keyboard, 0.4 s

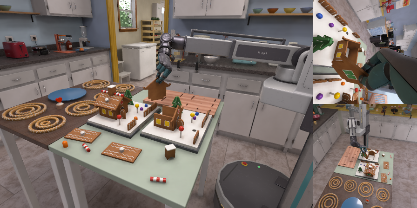R 14 260 864, -51 82 -26, 47 2 -88, 3, tips 15 38 122, 23 56 122, 6 56 123, -8 28 64, -17 32 57. Base. Camera 452, 1 41 91, 100 -1 0

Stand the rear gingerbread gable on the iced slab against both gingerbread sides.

> a1 f1 s54 q24 x3 middle 0 -1 -1
